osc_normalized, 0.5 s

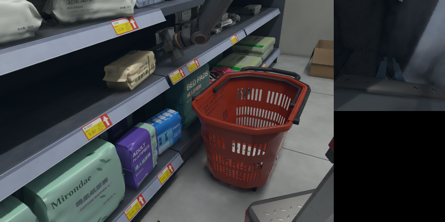R 880 474 535, 51 75 -42, -23 -35 -91, 16. Camera -264 595 879, 87 -15 -48, -20 -98 -6

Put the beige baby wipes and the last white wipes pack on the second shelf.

[-0.117, 0.082, -0.004, 0.000, 0.000, 0.000, 0.75]
